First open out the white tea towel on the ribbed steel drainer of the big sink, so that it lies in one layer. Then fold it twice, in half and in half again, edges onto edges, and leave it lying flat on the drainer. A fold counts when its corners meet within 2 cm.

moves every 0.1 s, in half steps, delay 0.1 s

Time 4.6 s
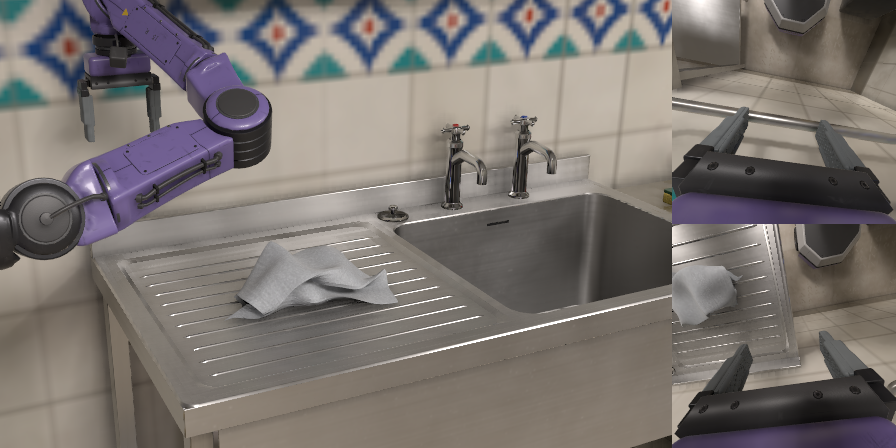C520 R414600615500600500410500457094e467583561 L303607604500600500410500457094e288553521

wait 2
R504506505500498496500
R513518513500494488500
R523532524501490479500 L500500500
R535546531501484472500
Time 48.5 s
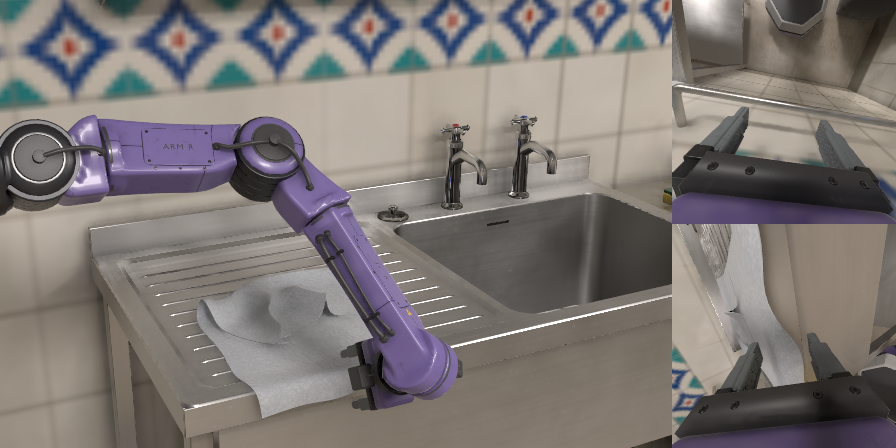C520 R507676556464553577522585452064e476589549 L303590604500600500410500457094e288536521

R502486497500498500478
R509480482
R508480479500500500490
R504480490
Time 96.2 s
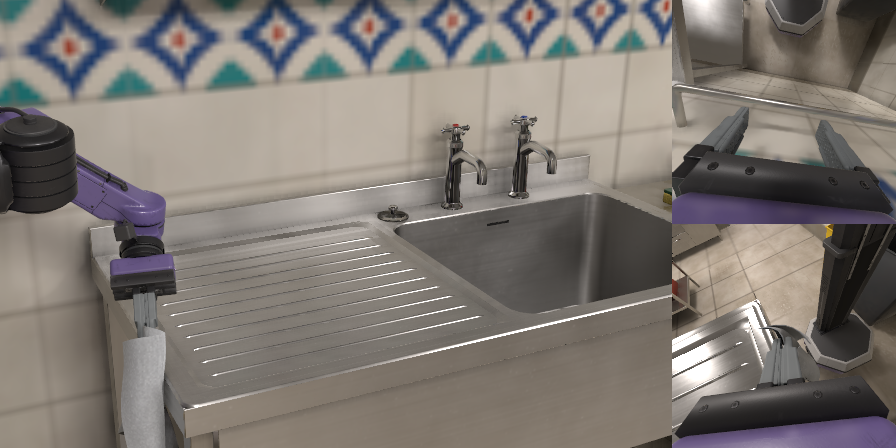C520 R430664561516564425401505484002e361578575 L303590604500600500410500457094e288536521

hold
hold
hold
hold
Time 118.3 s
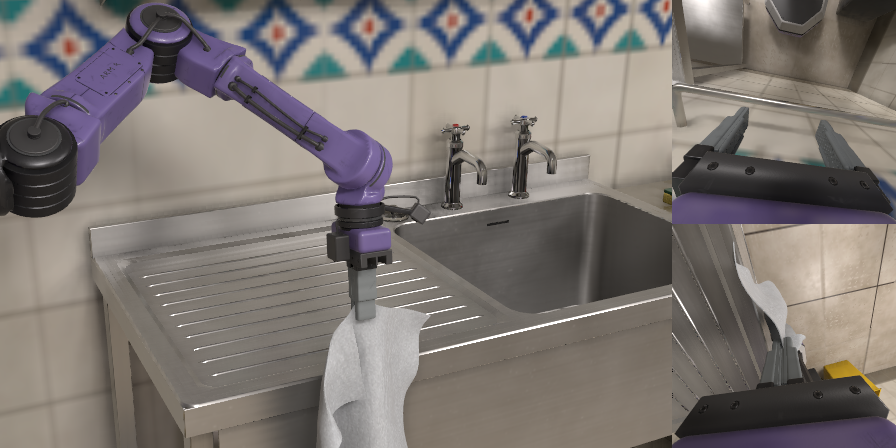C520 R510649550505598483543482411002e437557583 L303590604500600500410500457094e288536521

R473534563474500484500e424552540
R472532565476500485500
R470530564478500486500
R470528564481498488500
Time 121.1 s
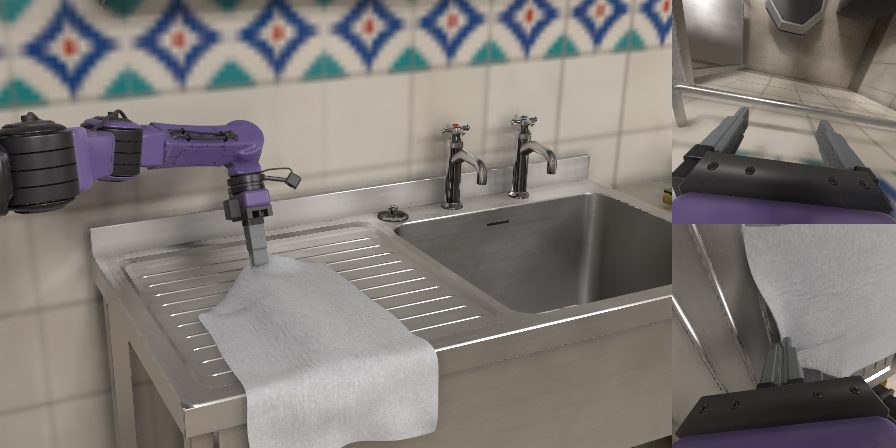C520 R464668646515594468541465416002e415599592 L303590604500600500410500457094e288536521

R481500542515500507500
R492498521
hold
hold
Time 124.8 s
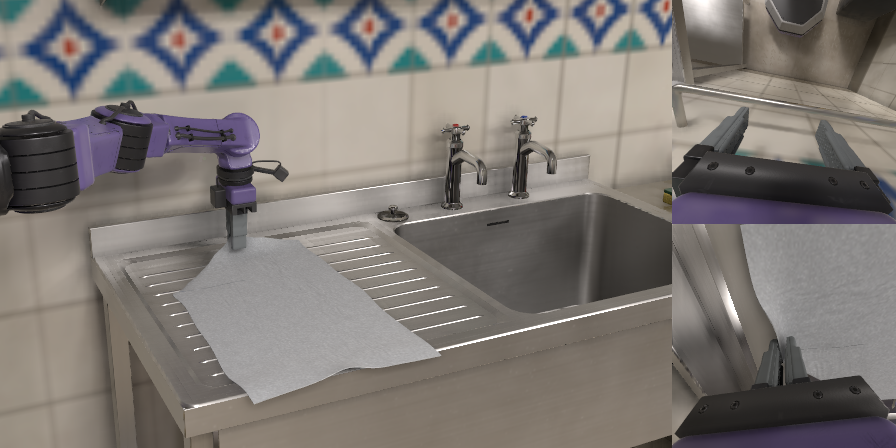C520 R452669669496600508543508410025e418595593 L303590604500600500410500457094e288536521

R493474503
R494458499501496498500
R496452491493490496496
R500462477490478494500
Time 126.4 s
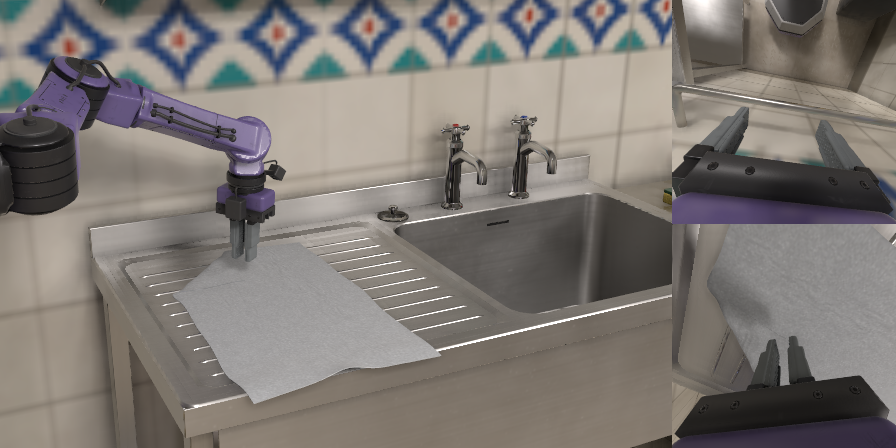C520 R459665643494600503592507462016e402578593 L303590604500600500410500457094e288536521

R505512484502492501497
hold
hold
hold
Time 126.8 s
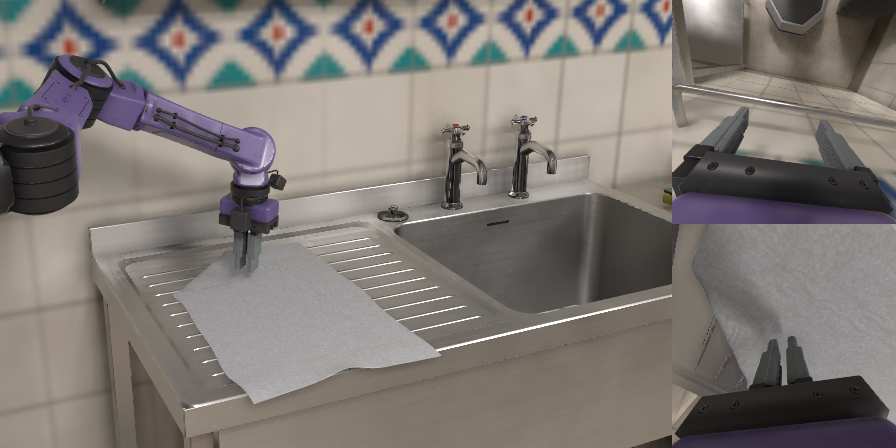C520 R460668640492600504594508467013e403577593 L303590604500600500410500457094e288536521

hold
hold
R500510500498500499500
R497520501
R496528502498502499500
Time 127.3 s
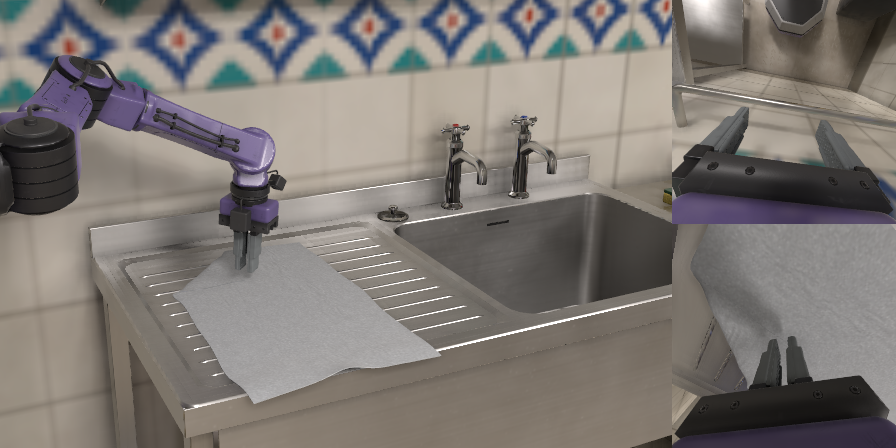C520 R460669640493600503594508467013e403578593 L303590604500600500410500457094e288536521

R495528504498502499509
R493524503498500496500
R489516503498500496522
R485508505499500494500
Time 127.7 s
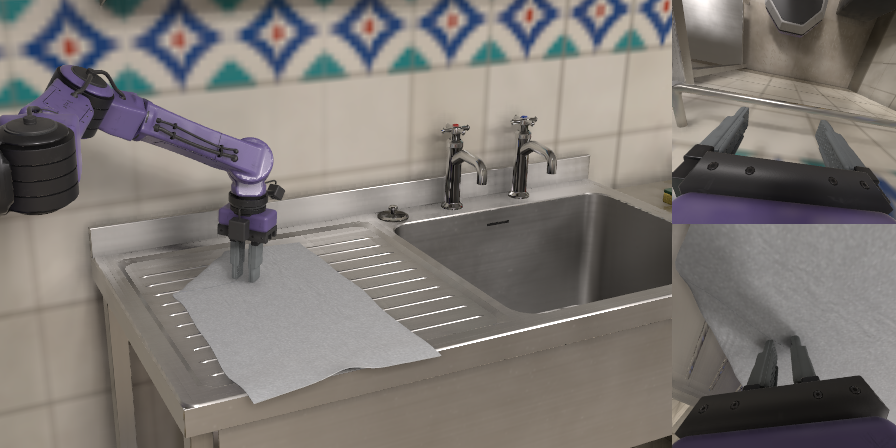C520 R459673641494600502594506466035e403581593 L303590604500600500410500457094e288536521

R480504506499500494515
R479504508
R479504508499500497500
R487502506498500499500
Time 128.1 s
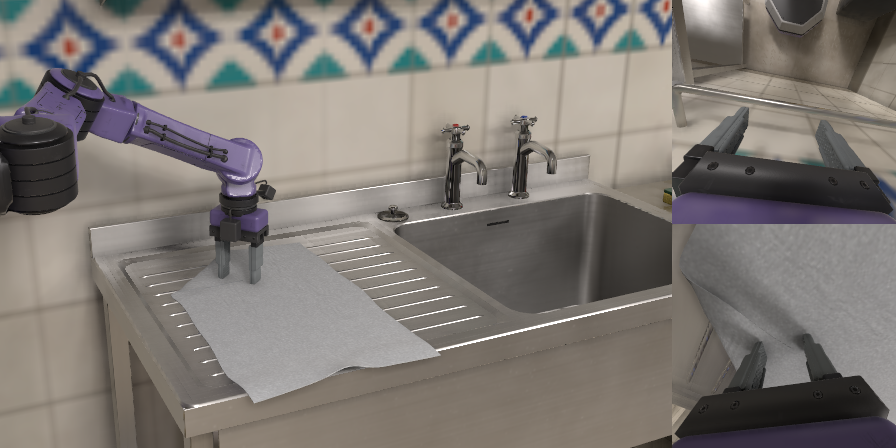C520 R456674642498600501594502466052e399582593 L303590603500600500410500457094e288536521

hold
R497502501
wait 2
R499504502500500500500
R499506502498500499510
R497506501499500497500
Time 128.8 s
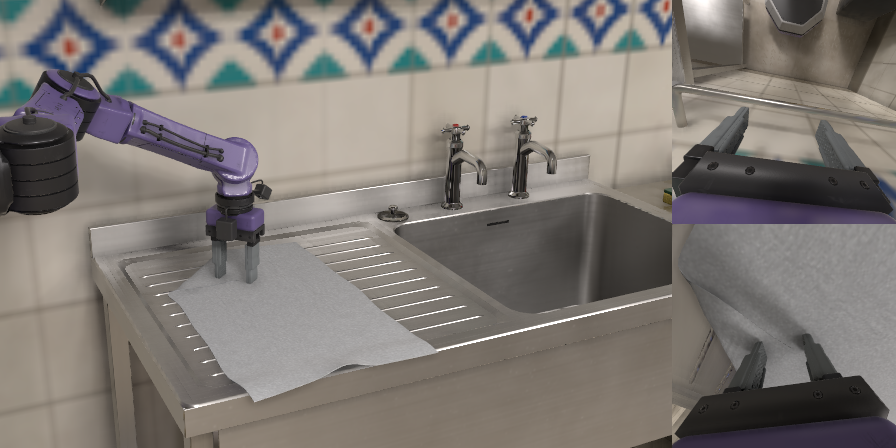C520 R455674642498600500594502467052e398583593 L303590603500600500410500457094e288536521

R497508501499500497523
R496508502
R496508502
hold
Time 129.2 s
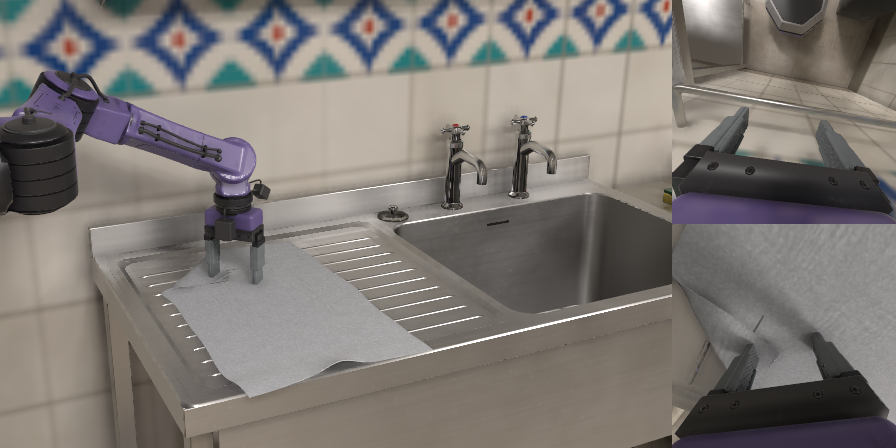C520 R454674642499600500594501467076e397583593 L303590603500600500410500457094e288536521

hold
hold
R497504501496500491500
R496502502493500484490
R491502504493500484484
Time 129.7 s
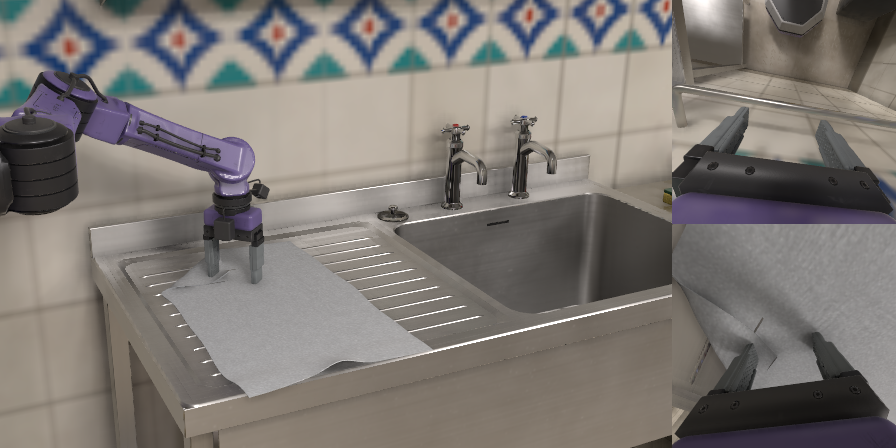C520 R454674642501600500594499466073e397583593 L303590603500600500410500457094e288536521

R487504506496500488478
R481506507497500493500
R481506507498500496486
R480508506498500496500
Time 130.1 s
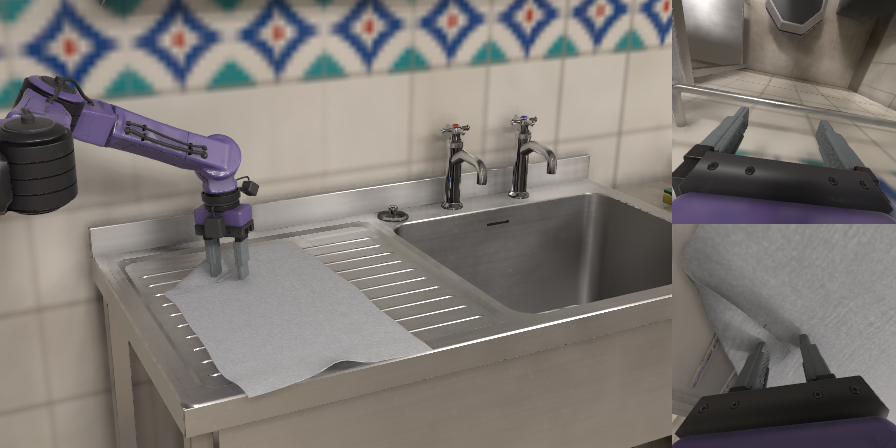C520 R451673643507600497594493467031e392585592 L302590603500600500410500457094e288536521

R480508506497500493490
R480508506497500493490
R481508507497500493491
R484508507
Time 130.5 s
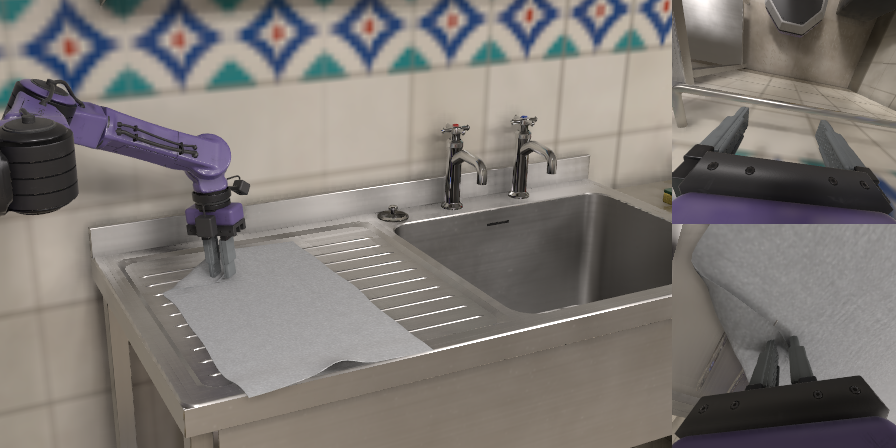C520 R448673644511599496594489467009e389586591 L302590603500600500410500457094e288536521

R485508505498500499495
R485510505498500499495
R488510504
R491508504
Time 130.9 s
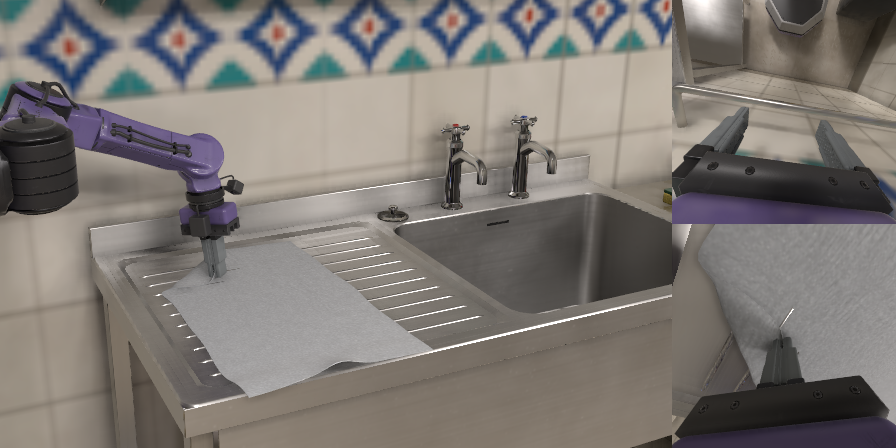C520 R446673645512599496593487467002e388586590 L303590603500600500410500457094e288536521

R494506501
hold
R499502502
R496492502
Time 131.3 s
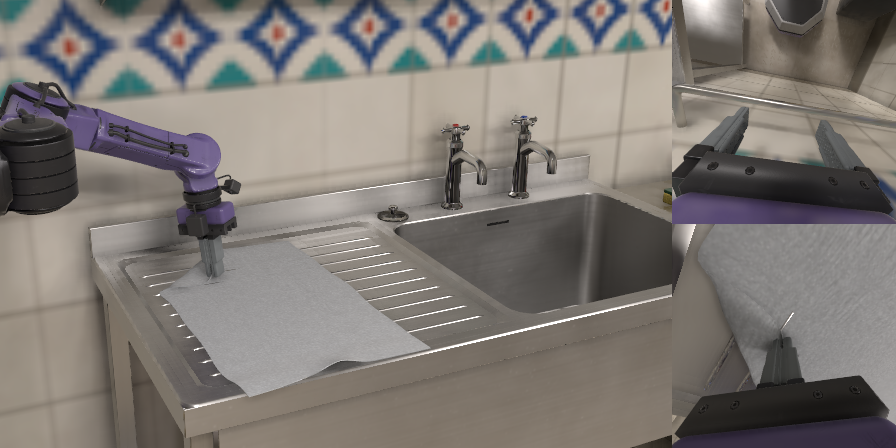C520 R445673645512599495593487467002e387587590 L303590603500600500410500457094e288536521

R495482504
R491470504
R489464503
R490472501
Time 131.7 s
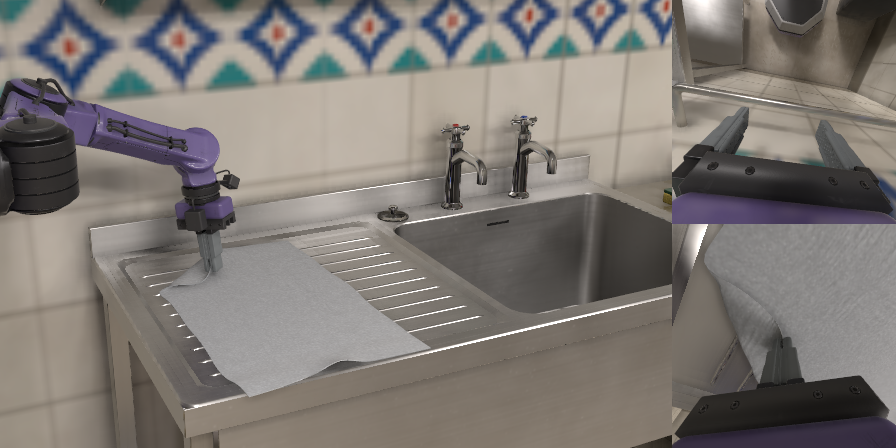C520 R444670646512599495593487467002e385584590 L303590604500600500410500457094e288536521

hold
hold
hold
hold
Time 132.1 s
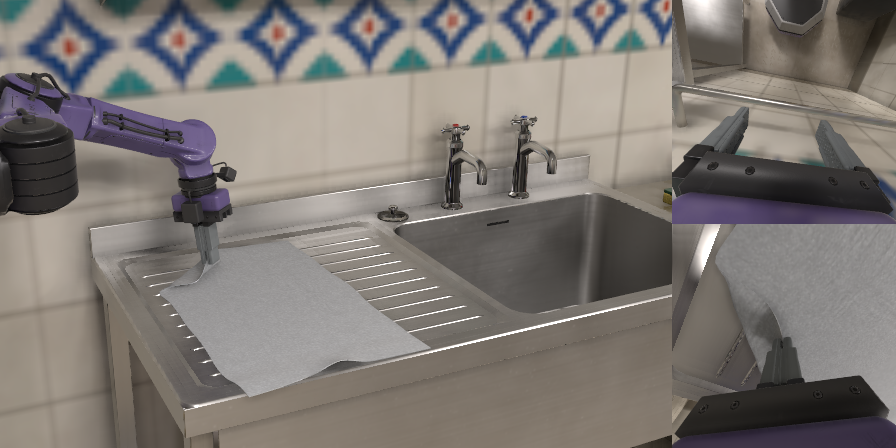C520 R443668646512599495593487467002e385583590 L303590604500600500410500457094e288536521

R500500500
hold
R494486501501502503500
R490466505503506507500
R478448510504510512500
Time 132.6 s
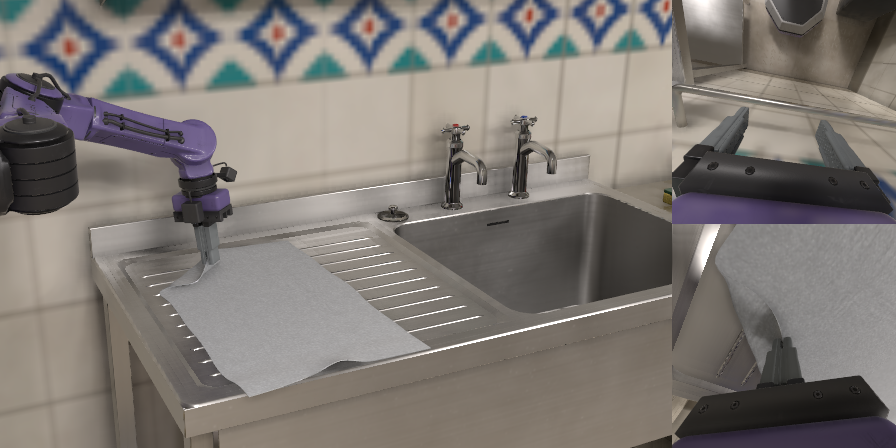C520 R443667646511599495593488466002e385582590 L303590604500600500410500457094e288536521

R464440516507514516500
R447448521506516513500
R434466527505518510500
R425490531501518506500
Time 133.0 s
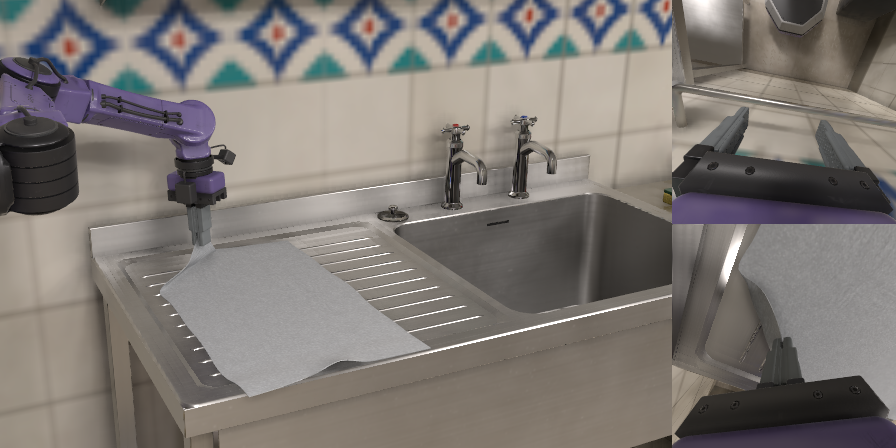C520 R436657649503600499591497458002e383576588 L303590603500600500410500457094e288536521

R427514530499516502500
R435532526497514498500
R448542520498514496500
R460546515498514496500
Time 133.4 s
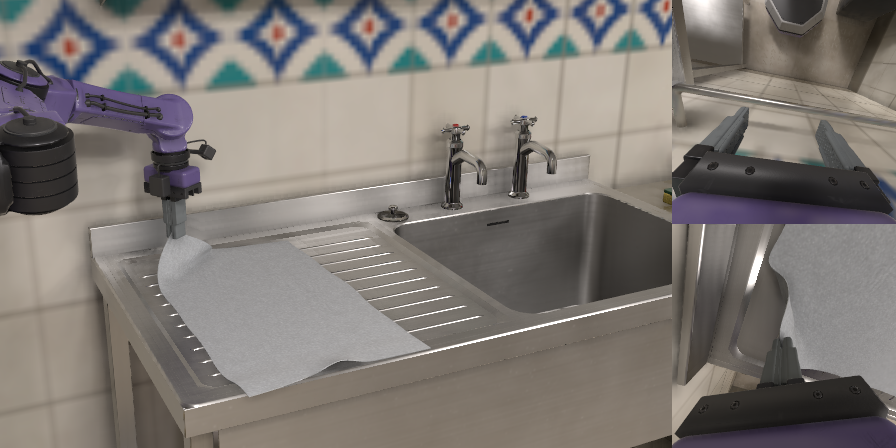C520 R425659654502600498587498450002e380579588 L303590604500600500410500457094e288536521

R469548512499512497500
R478540510499508497512
R487526506
R493512503501502498512
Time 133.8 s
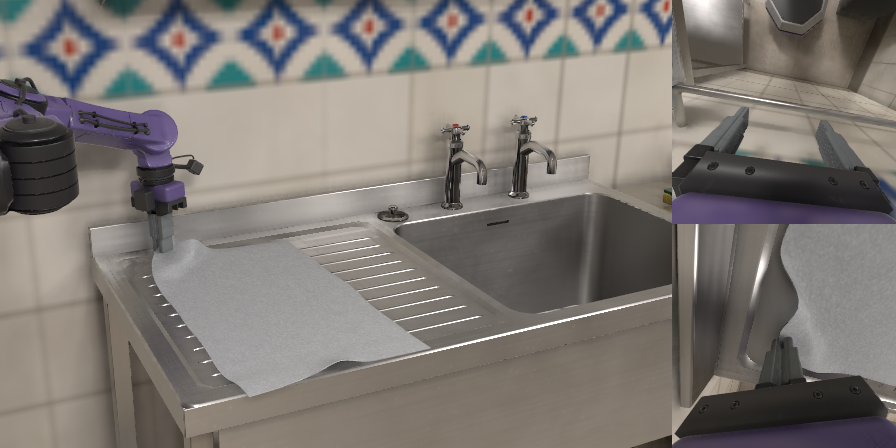C520 R419667656504600497583495444014e380586588 L303590604500600500410500457094e288536521

R497500501
R498484499
R498460499501500503500
R509442494502504504509
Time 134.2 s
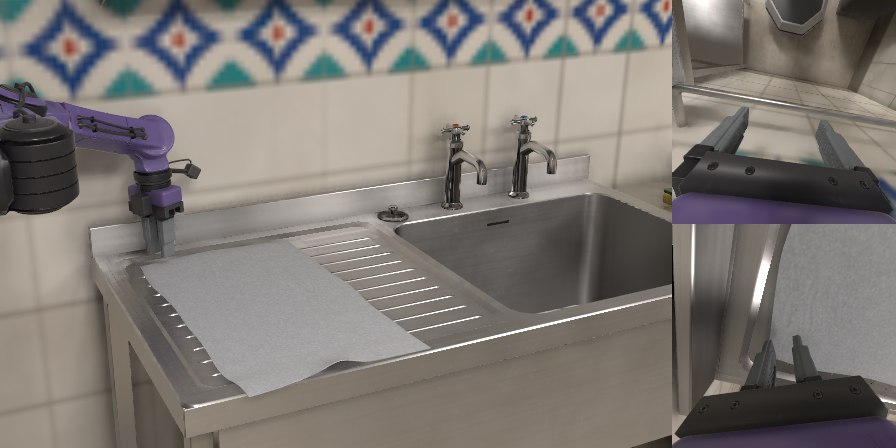C520 R418668657504600497582495443026e379586587 L303590604500600500410500457094e288536521

R529436480502508504500
R557446460502516504514
R582460443502522504500
R599472432502526504515
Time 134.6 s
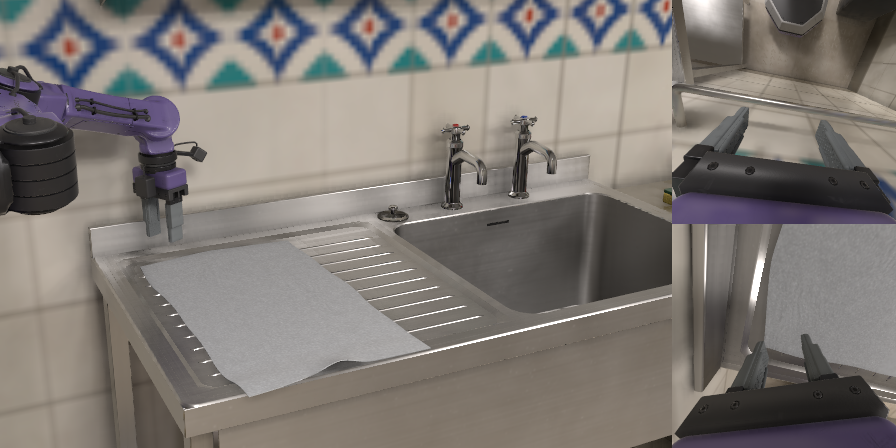C520 R422658654502600498580497440049e378579587 L303590604500600500410500457094e288536521

R606478427501528503500
R607484425502530501511
R607492422500530500500
R603504420500530500508
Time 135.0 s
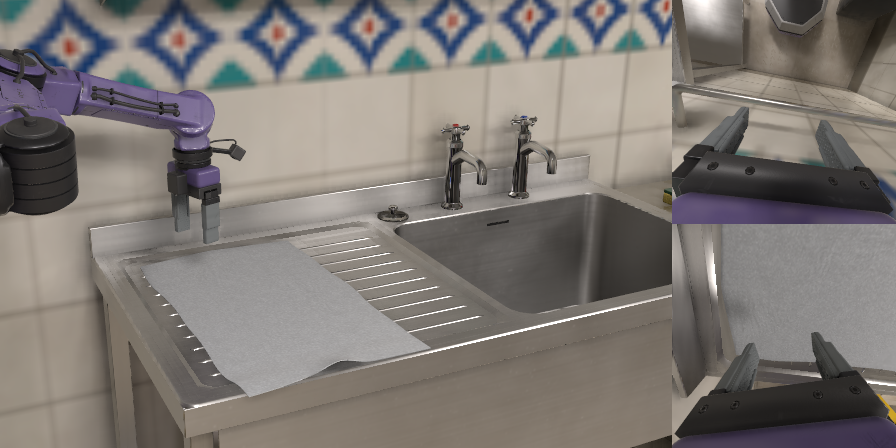C520 R440653642500600500569500428075e381573587 L303590604500600500410500457094e288536521

R601516419500528500500
R600524421500528500507
R598528422498528499500
R586524429498524499504
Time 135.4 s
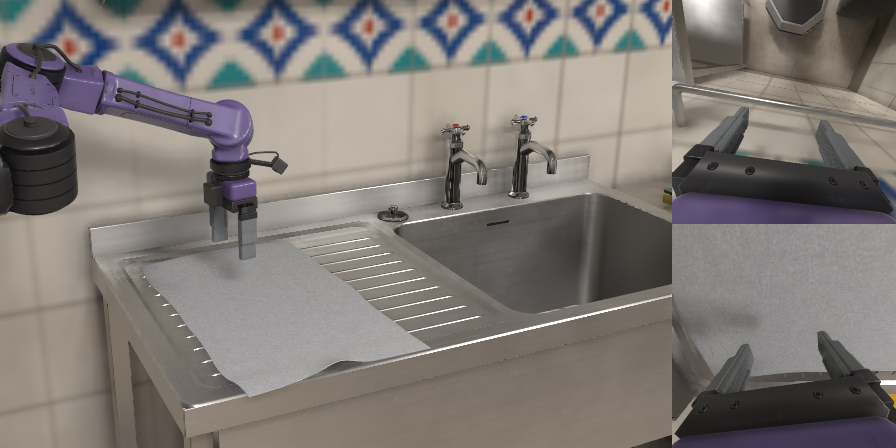C520 R458655628500600500555501417090e389572590 L303590604500600500410500457094e288536521

R570520444498520499500
R546512463500512500500
R523506481500508500500
hold
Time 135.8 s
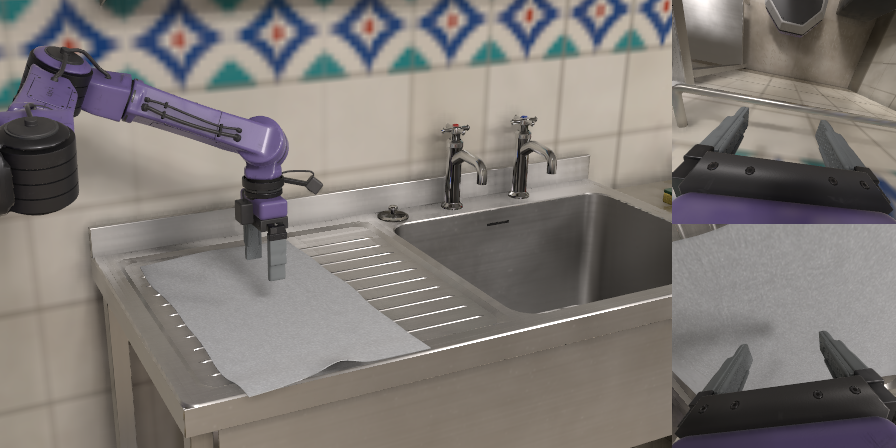C520 R471659617499600500544500410094e397574592 L303590604500600500410500457094e288536521

hold
hold
hold
R502522497501496498500
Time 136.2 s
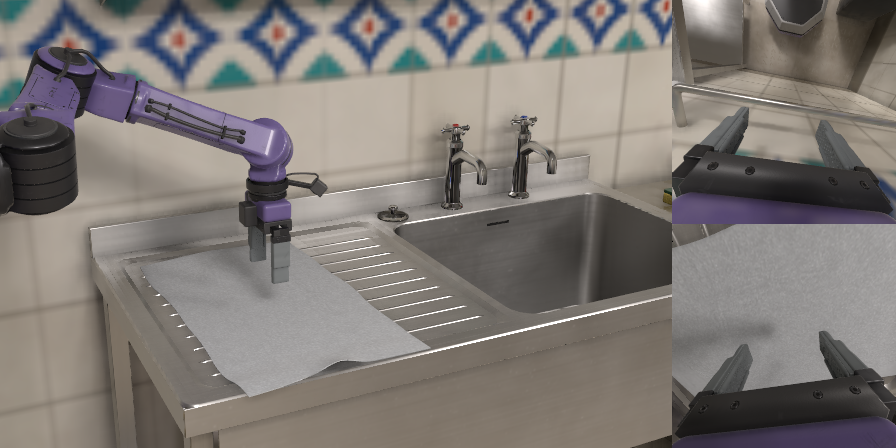C520 R472659617499600500543500410094e398574592 L303590604500600500410500457094e288536521

R503544495501494498500
R501558494501492498500
R501554498500494500500
R501544498
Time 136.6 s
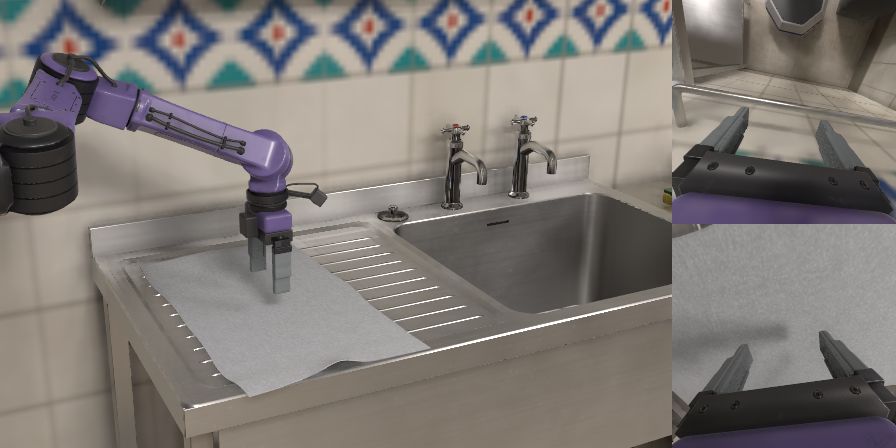C520 R472665616500600500545500411094e398577593 L303590604500600500410500457094e288536521

R501536498
R499532497
R498530499500500500493
R500520500
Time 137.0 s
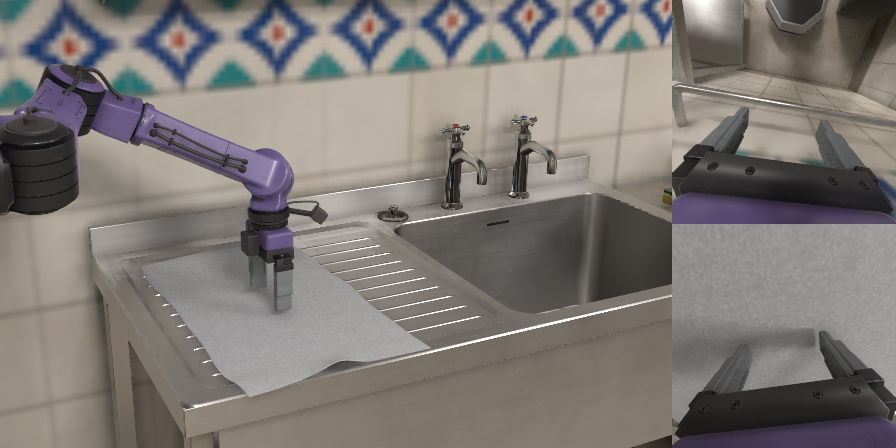C520 R472672616500600500546500411094e400581593 L303590604500600500410500457094e288536521

R502510501500500500493
hold
R500508500500500500490
R502508501500500500490
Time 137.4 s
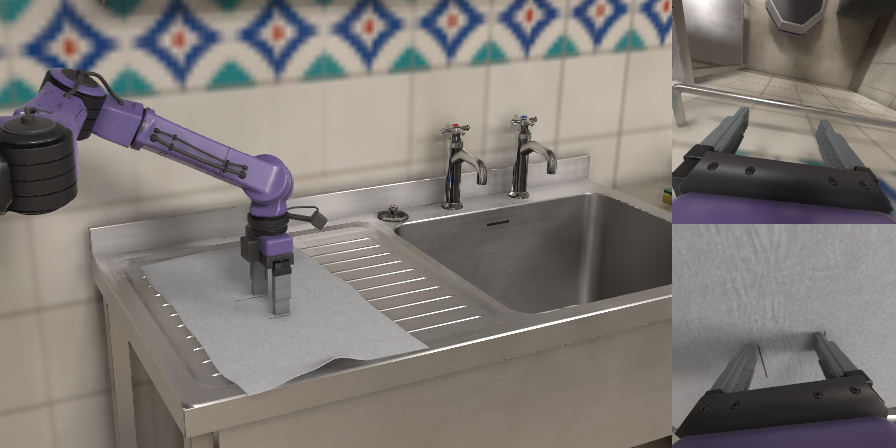C520 R472674616500600500547500412071e401582593 L302590603500600500410500457094e288536521

R502508501500500500494
R500508500
R500508500500500500492
hold
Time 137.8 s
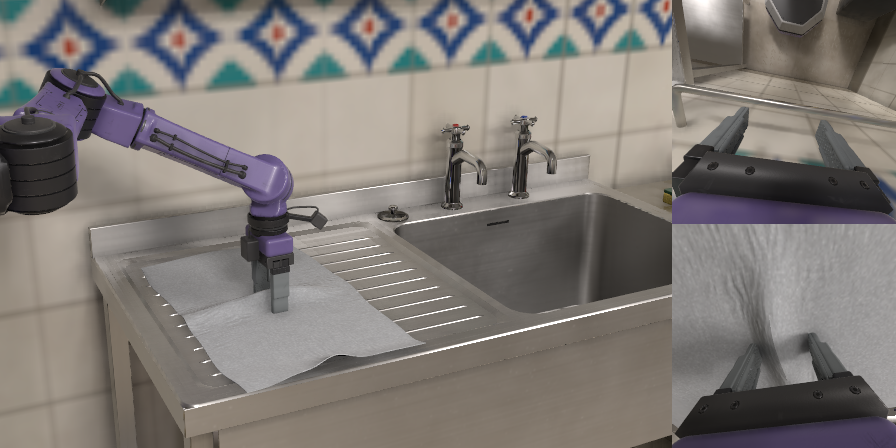C520 R472674616500600500547500412065e400582593 L302590603500600500410500457094e288536521

R502508501500500500493
R500508500
R500508500500500500492
hold
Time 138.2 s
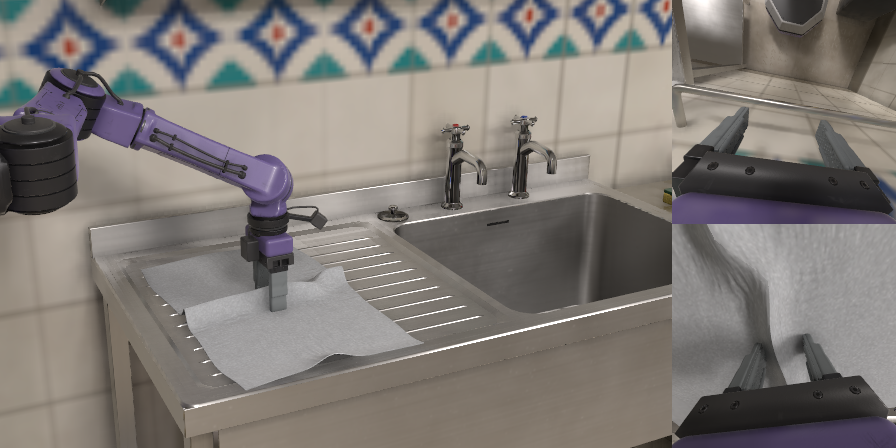C520 R472674616500600500547500412044e400582593 L302590603500600500410500457094e288536521

R502508501500500500494
R499508502
hold
hold
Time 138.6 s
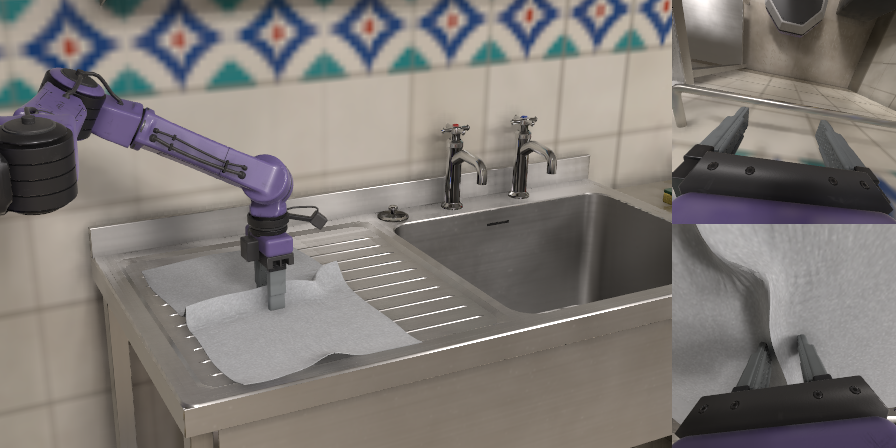C520 R472674616501600500547500412038e400582593 L302590603500600500410500457094e288536521

hold
hold
R500508500499500502490
R502508501499500502490
R500508500500500500490
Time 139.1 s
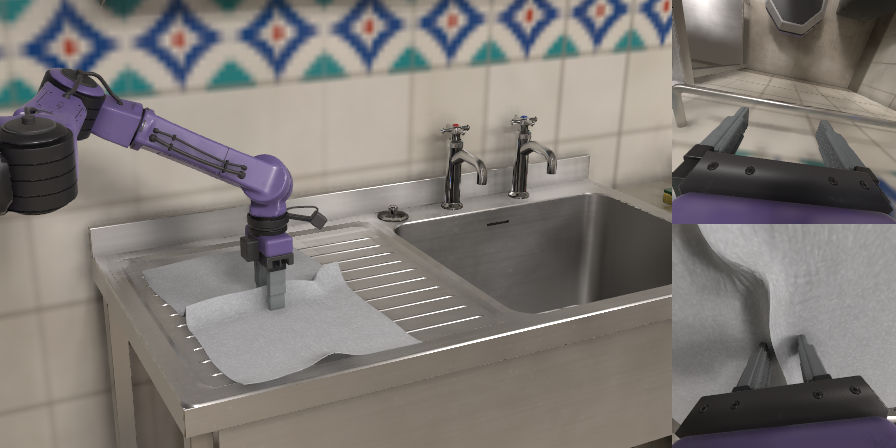C520 R472674616501600500547500412037e400582593 L302590603500600500410500457094e288536521

R500508500500500500490
R500508500500500500490
R502508501500500500490
R500508500500500500491
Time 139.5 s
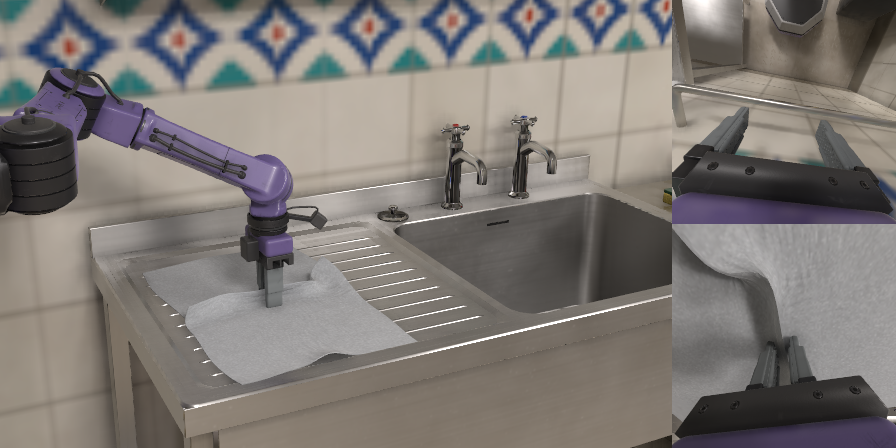C520 R472674616500600500547500412018e400582593 L302590603500600500410500457094e288536521

R500504500500500500495
R501484498500502500495
R502456497
R503418495500502500500
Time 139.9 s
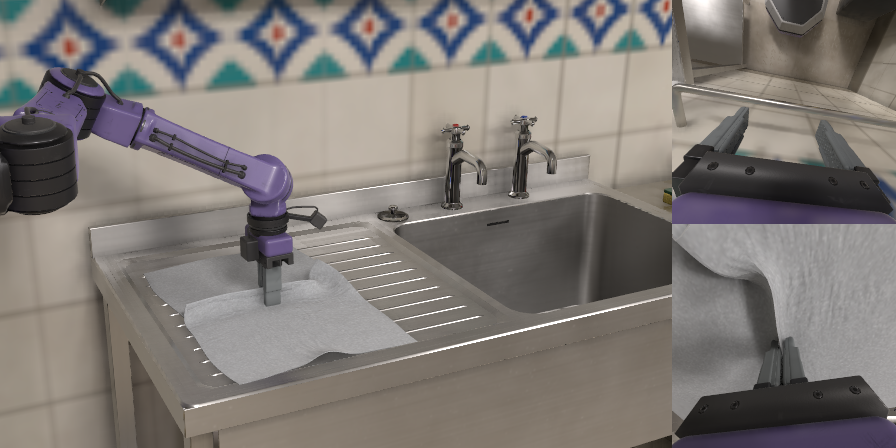C520 R472674616500600500547500412006e400582593 L303590604500600500410500457094e288536521

R504392490500502500500e482444491
R503378488500504500500
R508376484
R520382472497504501500
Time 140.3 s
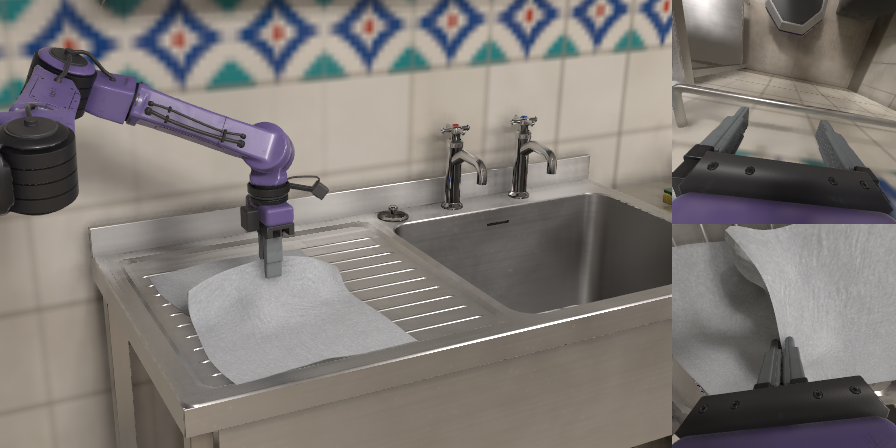C520 R473658615500600501545500411006e397573592 L303590604500600500410500457094e288536521

R534390460
R548400441
R557408430
R564416422
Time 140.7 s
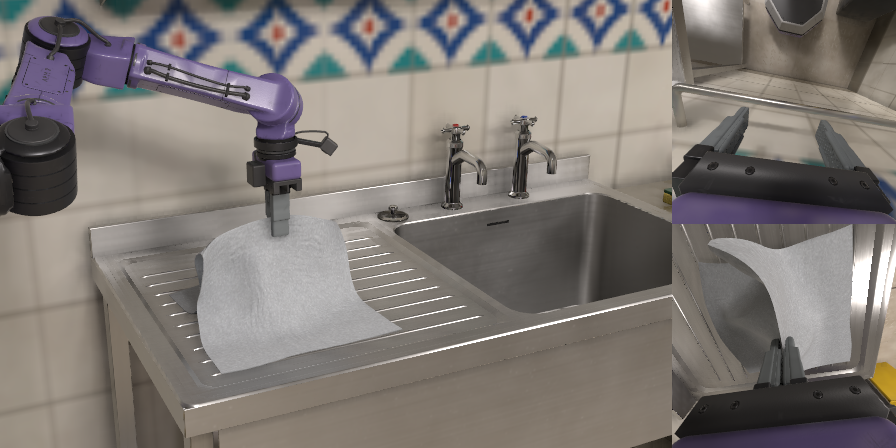C520 R478638609500600500544500410006e399561589 L303590604500600500410500457094e288536521

R564418422500500500500
R564420422
R564418422
R565418421
